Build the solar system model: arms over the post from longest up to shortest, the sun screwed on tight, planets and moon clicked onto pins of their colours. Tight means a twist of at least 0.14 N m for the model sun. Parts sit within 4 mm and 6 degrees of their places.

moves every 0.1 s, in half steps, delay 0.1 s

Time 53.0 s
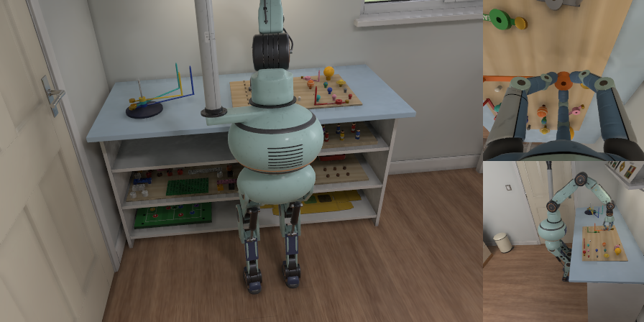C533 R532662710500600500536500593023t500481646i517510646m483510646e526540646

R406458469499488502500
R403456470499488502500
R403456470500488500500
R405458471500488500500
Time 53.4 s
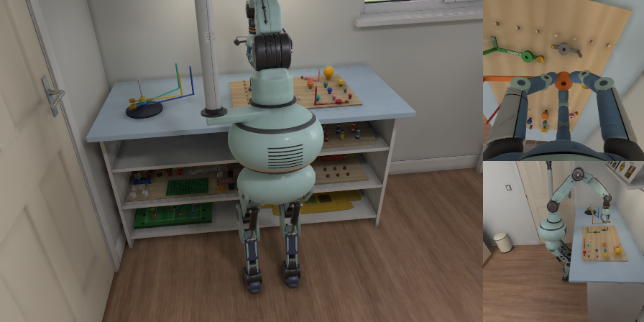C533 R508651702500600500526500597023t500481646i517510646m483510646e514530636

R402458468499486502500
R403462470499486502500
R402464468499486502500i481488489m519490490
R399468469499486502500
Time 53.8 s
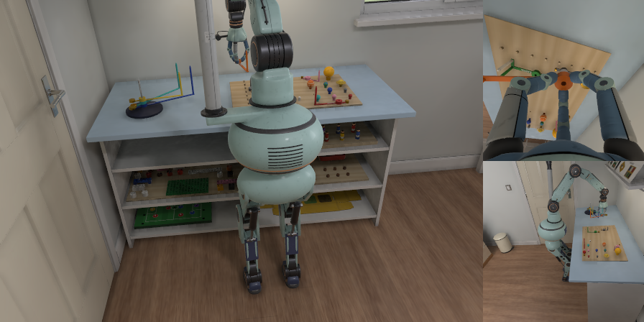C533 R487642695500600500516500599023t500481646i517510646m483510646e506525629

R399472469499486502500
R397478468500486500500
R397482468500486500500
R397486468499488502500
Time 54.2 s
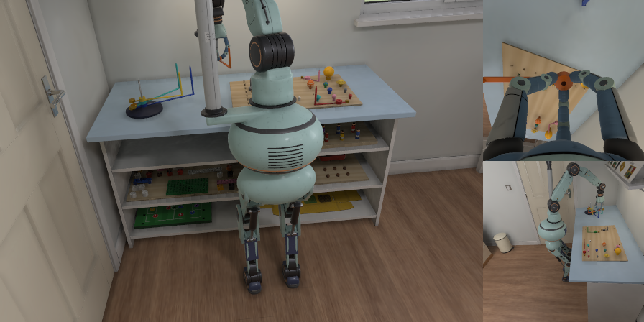C533 R465636688501600500505500600023t500481646i517509646m483510646e497524625

R396490466499488502500
R396492469499486502500
R396496469499486502500
R395498468502488501500
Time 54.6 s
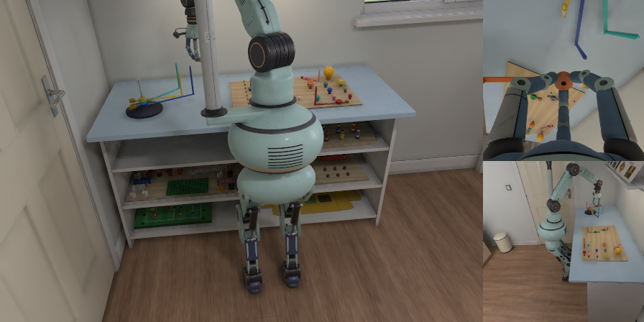C533 R442634681500600500495500600023t500481646i517509646m483510646e487528623

R397500468502488501500
R396500466499488502500
R396500466499490502500
R395500468499490502500
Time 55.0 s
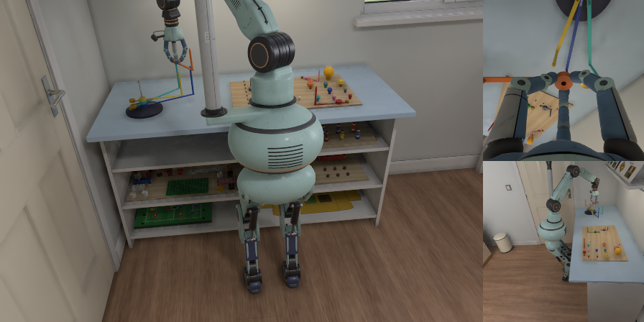C533 R419634674500600500487500599023t500481646i517509646m483510646e475534622

R395500468500490500500
R397500468502492501500
R402500468500492503500
R414500472
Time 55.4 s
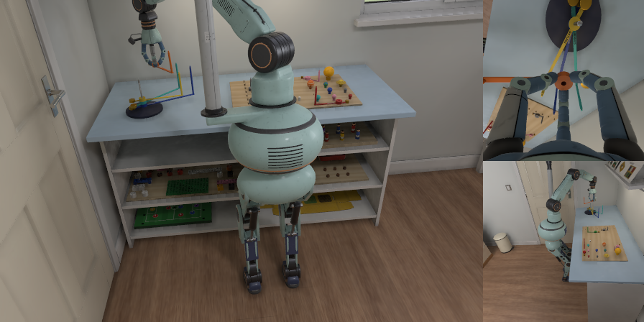C533 R396634667500600500480500598023t500481646i517509646m483510646e462545620

R441504482500496500500
R465508490
R486506495
hold
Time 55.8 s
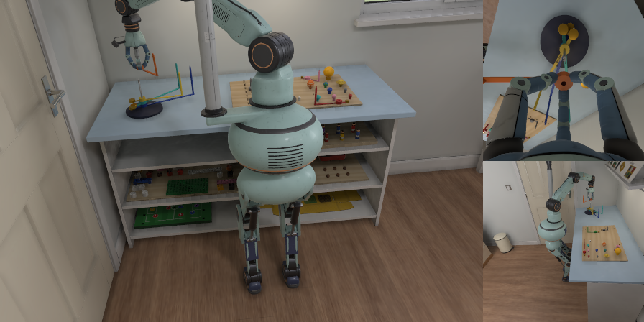C533 R385635663501600500477500597023t500481646i517509646m483510646e456551619

R500498500500500503500
hold
hold
R495516496
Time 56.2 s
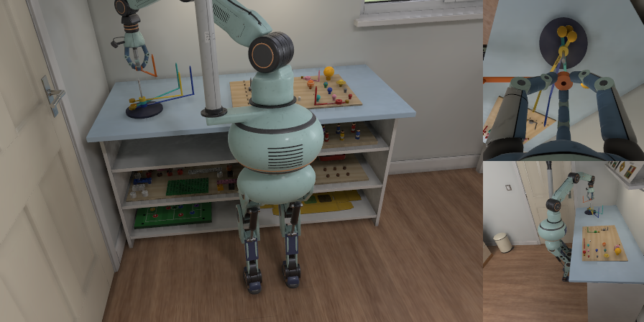C533 R385636663500600500477500597023t500481646i517509646m483510646e457551619

R491532491
R488540489
R490538490
R494532495
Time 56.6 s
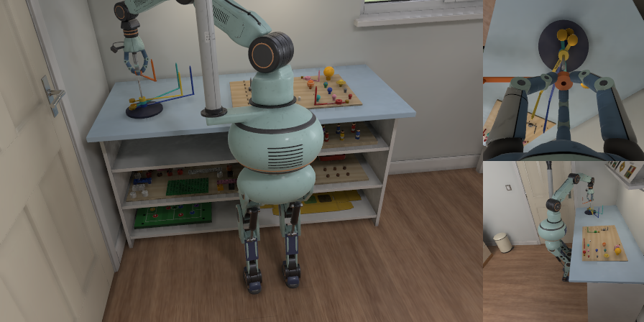C533 R383641662500600500477500597023t500481646i517509646m483510646e455553619

R498526499
R500520500
R500516500
R500508500
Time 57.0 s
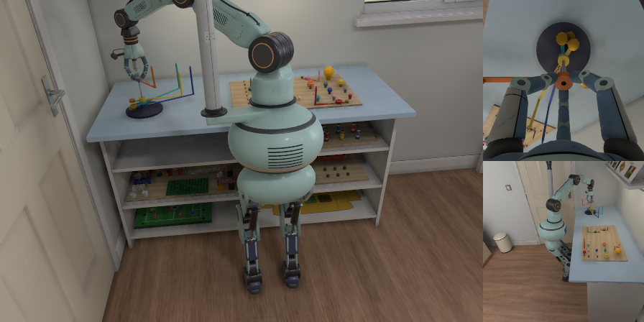C533 R382647661500600500477500597023t500481646i517509646m483510646e453556619

R502502501
hold
hold
R500514500
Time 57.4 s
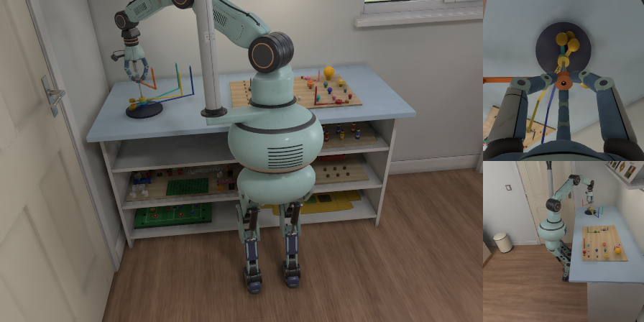C533 R382649661500600500477500597023t500481646i517509646m483510646e453556619

R500530500
R500550500
R500564500
R500564500
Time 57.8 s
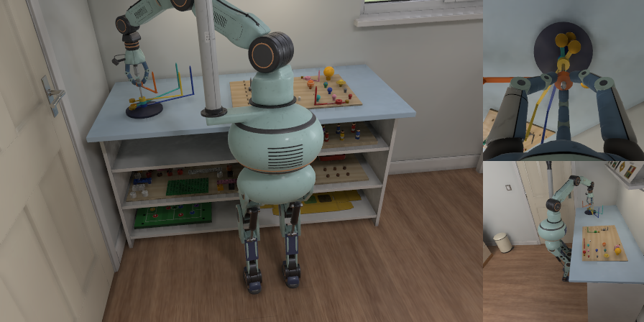C533 R382655661500600500477500597023t500481646i517509646m483510646e452559620

R500552500
R500536500
R500524500t500511495i485491492m514492493
Rt500504499i495497498m505497498
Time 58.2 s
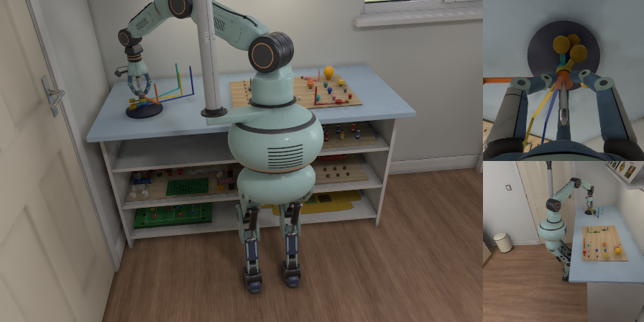C533 R382666661500600500477500597023t500481646i517509646m483510646e450565621

R500504500t500499500i501500500m499500500
Rt500497500i503502500m497502500
Rt500495500i504502500m496502500
R500502500t500493500i506504500m494503500
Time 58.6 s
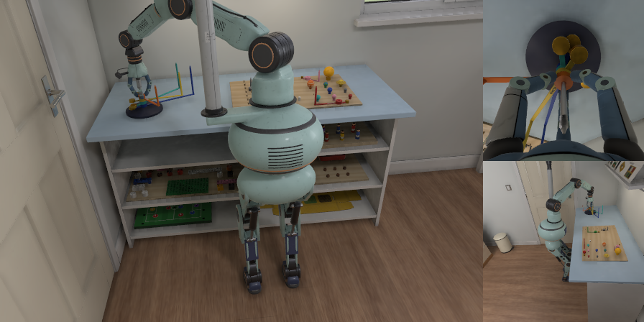C533 R382668661499600500477500597027t500479646i519510647m481511646e450566621

Rt500495500i504503500m496502500
Ri502502500
hold
hold
R500480500
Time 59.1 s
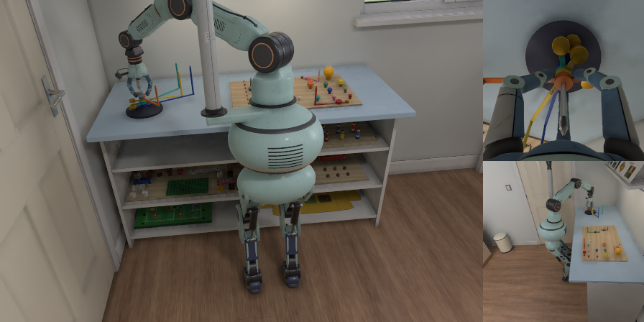C533 R382668661500600500477500597039t500473646i524514647m477514646e450566621

R502456501
R502428501
R503412500t500499500i501501500m499501500
R513418499
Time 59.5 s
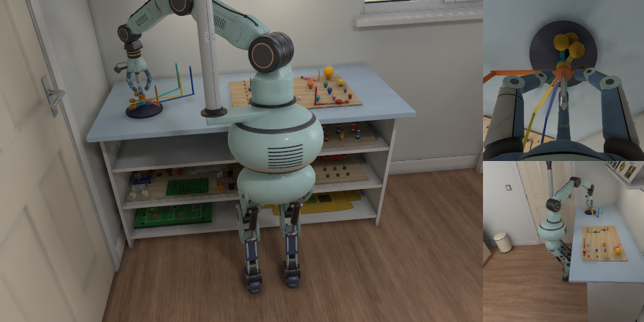C533 R383659661500600500477500597039t500473646i524514647m477514646e452561620

R528438498
R554456497
R581464497498502499500
R608472497
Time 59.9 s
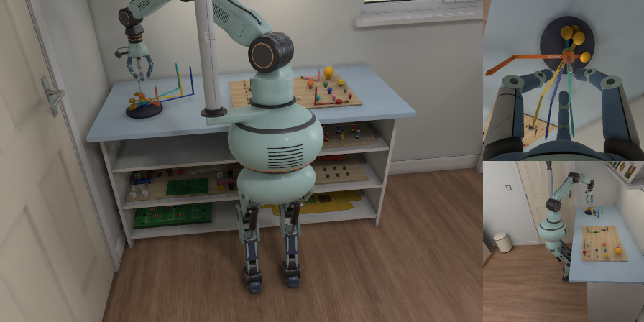C533 R389645661499600500477500597041t500472646i525514647m476515646e458548619

R624476496
R631478496501502498500
R631482496501504498500
R632488495
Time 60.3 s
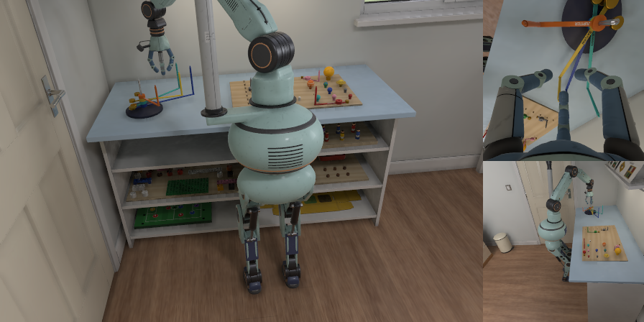C533 R414639660499600500479499598041t500472646i525514647m476515646e475530616

R632492495498502499500
R631496496
R633502497500504497500
R631508496500504497500
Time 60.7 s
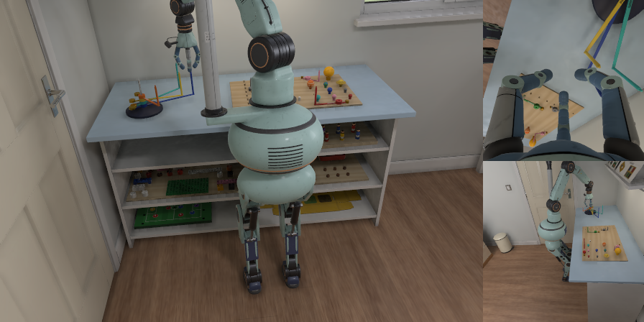C533 R443637659499600500480499598041t500472646i525514647m476515646e493519612

R631512496
R630514498500502497500
R631516496500504497500
R630518495500504497500
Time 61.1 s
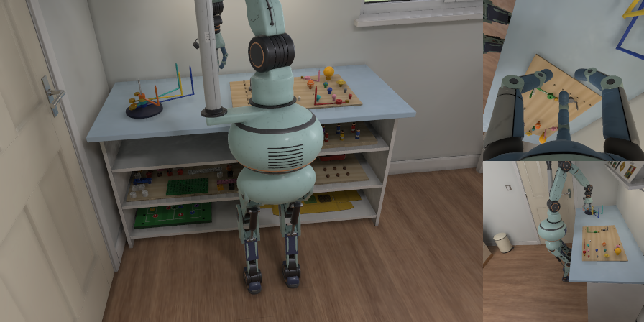C533 R472639658499600500483500598041t500472646i525514647m476515646e506513608

R631520496501504498500
R633520497
R633518497500504497500
R630518498
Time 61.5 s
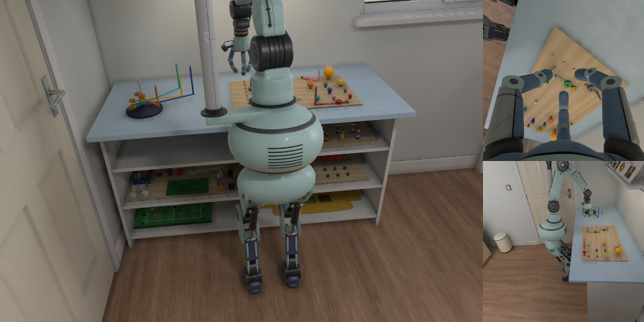C533 R505644657499600500485499599041t500472646i525514647m476515646e517511606

R632518499500504497500
R634520499
R632520499500502497500
R634520499500502497500
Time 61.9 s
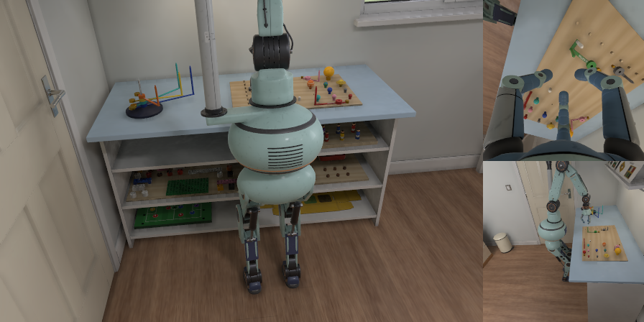C533 R529647656499600500488500599041t500472646i525514647m476515646e524511608

R634520499501504498500
R634518499
R636518497500502497500
R633520497500502497500
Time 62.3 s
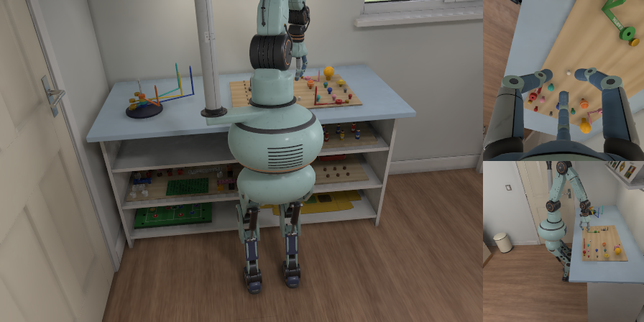C533 R561651655499600500490499600041t500472646i525514647m476515646e539516615

R634520499500502497500
R636520500500502497500
R632524499500502497500
R604540499
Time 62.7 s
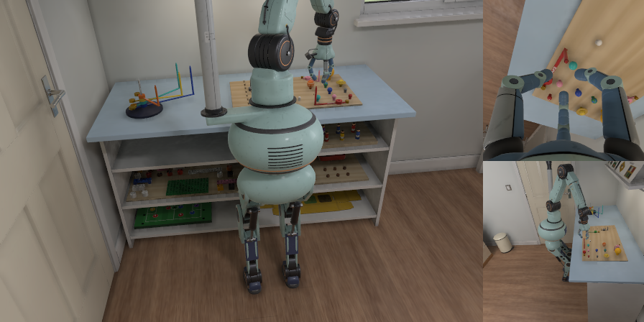C533 R587655654499600500491500600041t500472646i525514647m476515646e551521618

R580558499
R546558501
R519548501
R503526502
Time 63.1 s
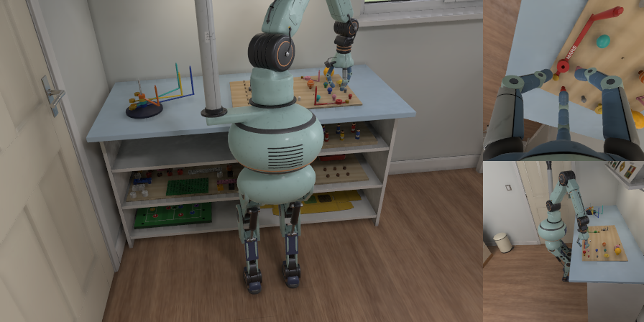C533 R604665653499600500492500600041t500472646i525514647m476515646e564531623

hold
R500502500500502500500
hold
R502502501
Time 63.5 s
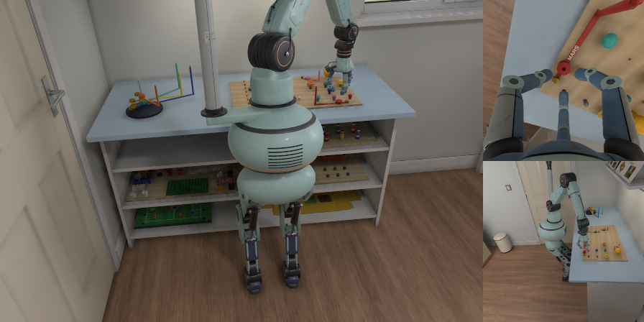C533 R604669654500600500492500600041t500472646i525514647m476515646e566533625

R499514502
R497530500
R498544499
R498548499
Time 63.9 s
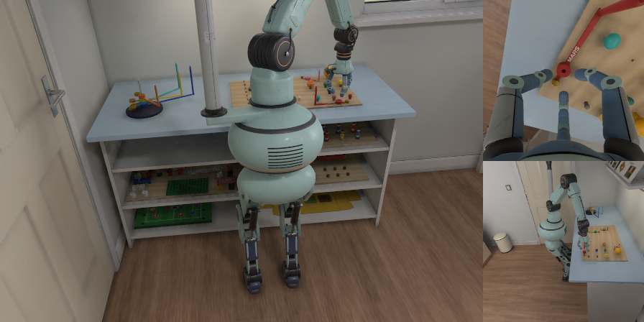C533 R604672654500600500493500600041t500472646i525514647m476515646e567535626

R498540499
R500528500
R500514500
hold
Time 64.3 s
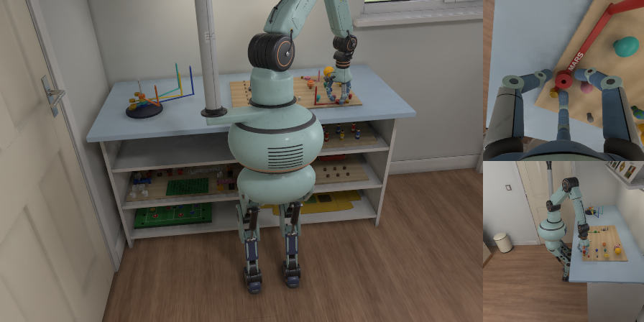C533 R604681654500600500493500600041t500472646i525514647m476515646e571541630

hold
R500500500t500504500i496497500m503498500
hold
Rt500504500i496497500
Rt500504500i495498500m503498500
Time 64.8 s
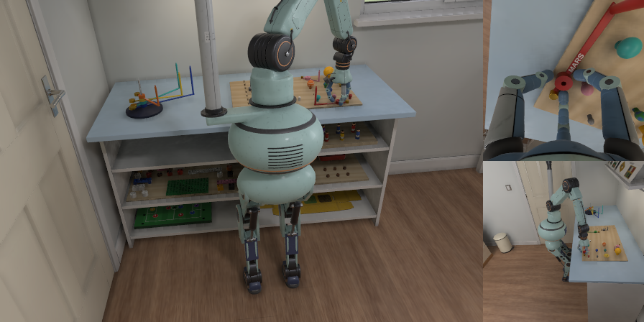C533 R604681654500600500493500600036t500475646i522513647m477513646e571541630

Rt500504500i495498500m503498500
Rt500504501i495498500m503498501
Rt500504501i495497500m503498501
Rt500499500i500499500m504498500
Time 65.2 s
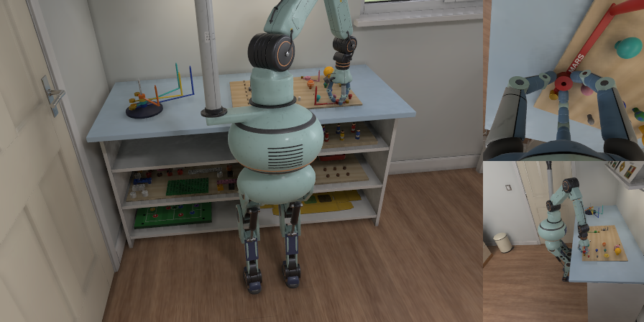C533 R604681654500600500493500600027t500479647i518511647m480512646e571541630

Rt500504498i495496497m505497498
Rt500511495i487492493m512493494
Rt500516493i481489489m517490490
Rt500512495i485492492m513492493
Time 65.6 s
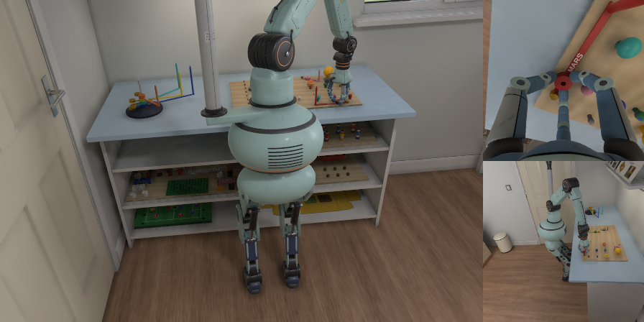C533 R604681654500600500493500600024t500480647i517510647m482511647e571541630

hold
Ri485492492m513491493
Rt500512495m513490492
hold
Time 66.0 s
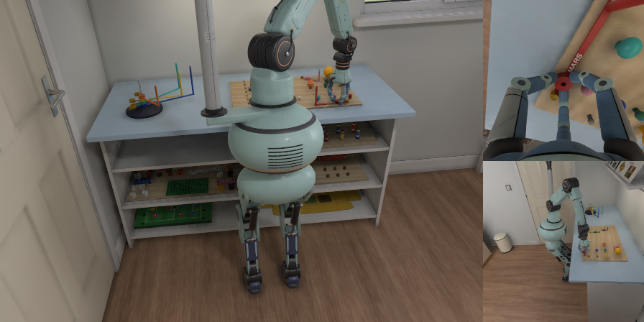C533 R604681654500600500493500600023t500481646i516510647m483511647e571541630

hold
R500486500
R500472500
R496464499
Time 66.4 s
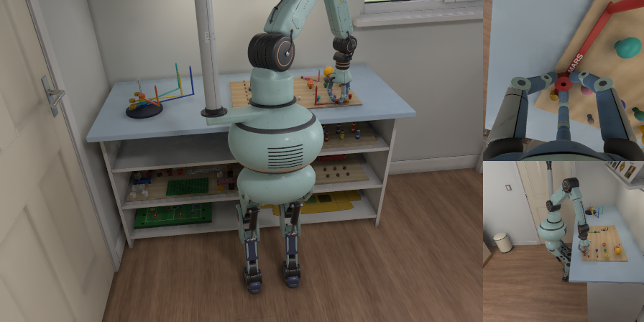C533 R604680654500600500493500600023t500481646i516510647m482511646e570541629

R487464501
R469470502500496500500
R449474502500494500500
R426472503500492500500
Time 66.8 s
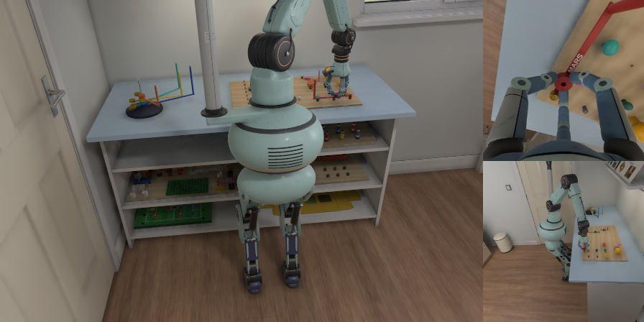C533 R601673654500600500492500600023t500481646i516510647m482511646e566535627

R408466505500490500500
R400464504500488500500
R400466504499486502500t500513493i483489490m516489490
R400466504499486502500t500515493i481488489m518488489
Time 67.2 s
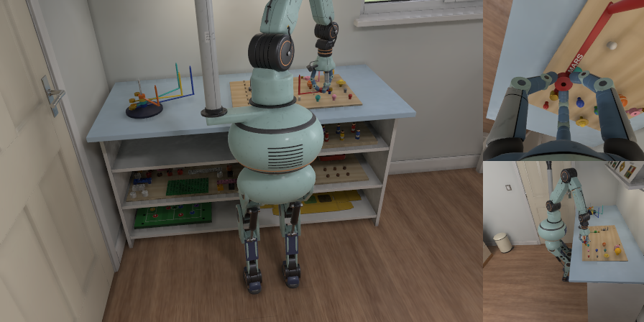C533 R582666655501600500484500599023t500481646i516510647m482511646e553526625

R400464504499486502500t500516492i480488488m519487488
R398464505500484503500
R400466504500482503500t500515493
R399464506500482500500
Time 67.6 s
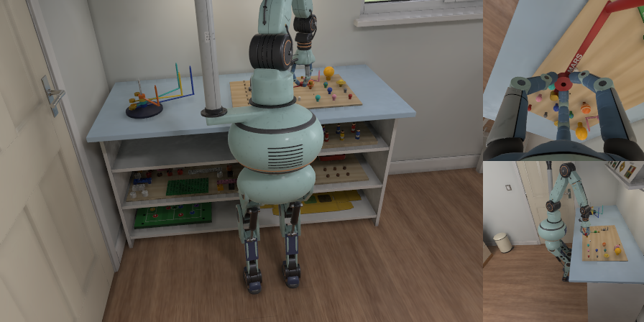C533 R560658656500600500473500596023t500481646i516510646m482511646e539519620

R399464506500482500500
R399464506499480502500
R399464506500480503500
R400466504500480503500
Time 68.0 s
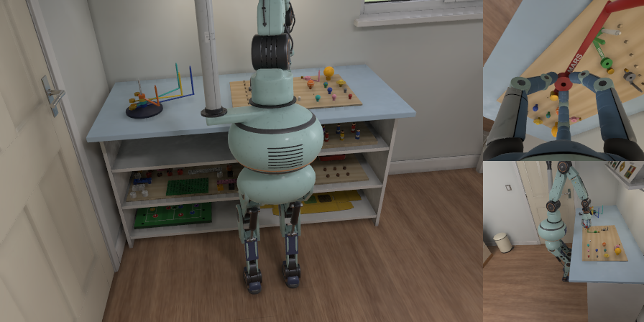C533 R538650657501600500460500592023t500481646i516509646m482511646e527513612

R399466506499480502500
R399466506499480502500
R396468506499478502500
R398472508500478503500
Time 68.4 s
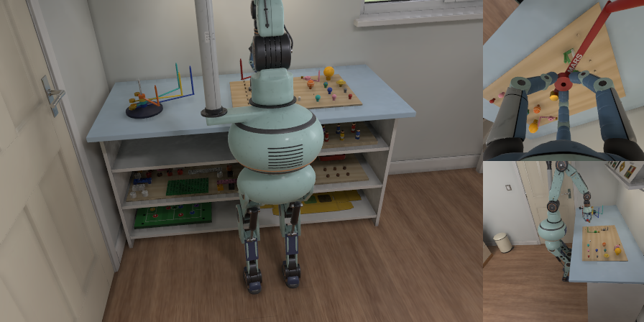C533 R516643658501600500447500585023t500481646i516509646m482511646e519510605

R398476508500478503500
R394478507499478502500
R392482506499478502500
R394486507499478502500
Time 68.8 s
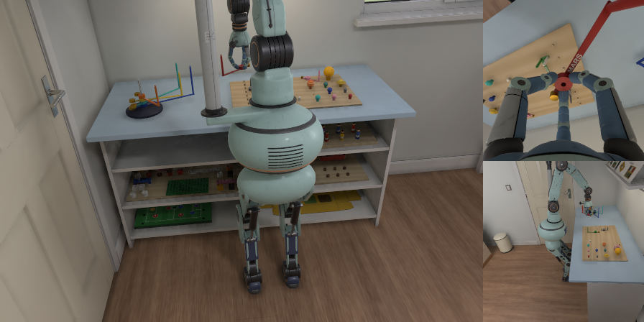C533 R494637659501600500433500574023t500481646i516509646m482511646e514510604

R394488507499478502500
R394492507500478503500
R394494507500480503500
R392498506499480502500
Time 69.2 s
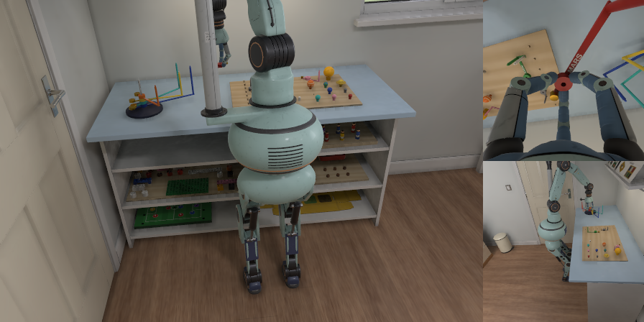C533 R471635660501600500422500563023t500481646i516509646m482511646e506512607

R394500507499480502500
R394500507500480503500i480490488m519486488
R394500507500482503500
R392500506499482502500
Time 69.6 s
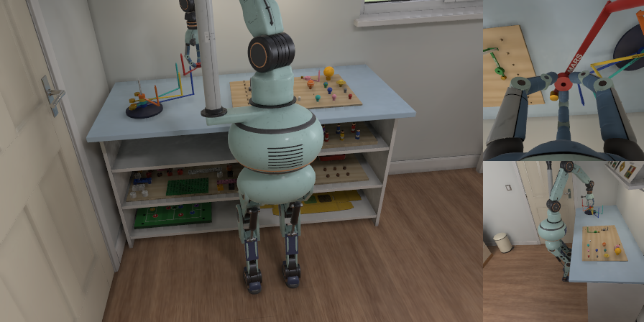C533 R447634661501600500413501550023t500481646i516510646m482511646e495518611

R392500506499482502500
R395500505502482501500
R395500505502484501500
R394500507500484503500
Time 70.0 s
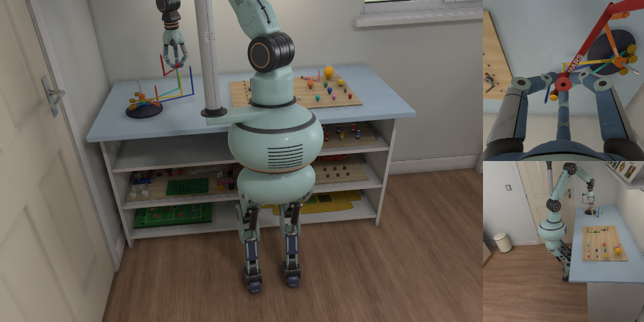C533 R424634662501600500407501538023t500481646i515510646m482511646e481526615

R395500505500486503500
R395500505502488501500
R398500505500488500500
R402500506499488502500
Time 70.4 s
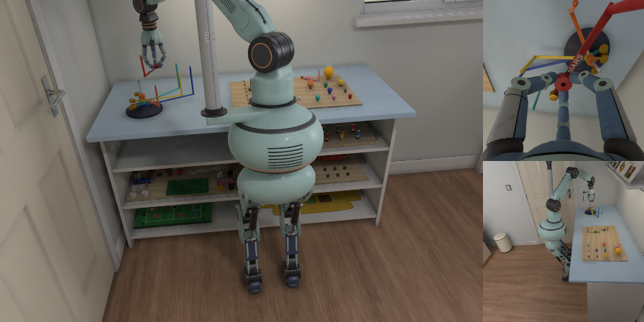C533 R401634663500600500404500528023t500481646i515510646m482511646e467538618

R414500507500492503500
R440504504502494501500
R467508501
R486506499
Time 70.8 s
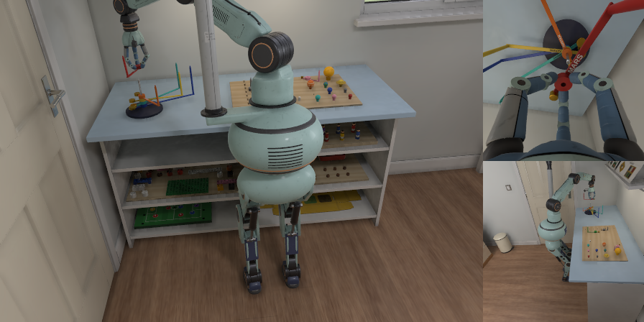C533 R383635664501600500402501521023t500481646i515510646m482511646e455554619

hold
hold
hold
R502514494500500503500
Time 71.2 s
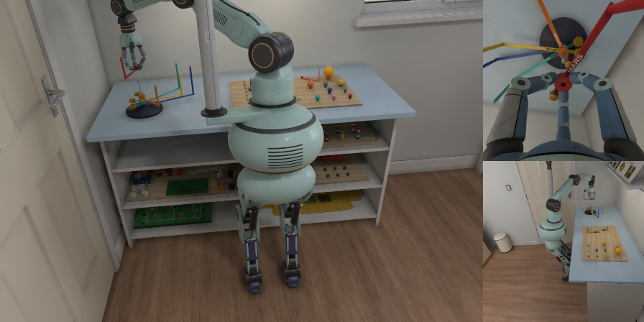C533 R381636664500600500402500521023t500481646i515510646m482511646e454556619

R505530486499500504500
R507538483
R506536485499500502500
R503532490499500502500
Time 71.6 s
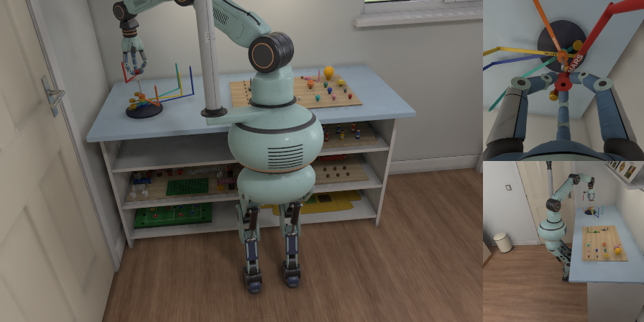C533 R382642661498600500402499521023t500481646i515510646m482511646e455554619

R501524498
R502520501
R500516500i481489489
hold
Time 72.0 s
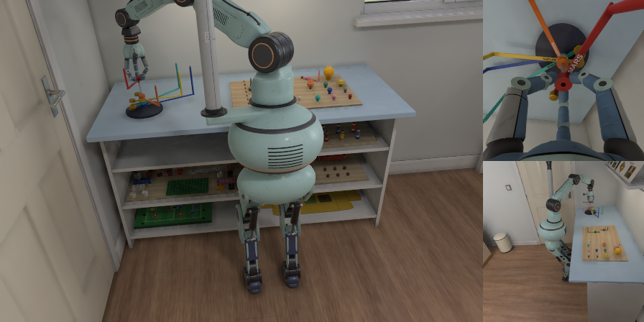C533 R382647660498600499402498521023t500481646i515510646m482511646e454555619

R500502500
hold
hold
R500512500
R500526500
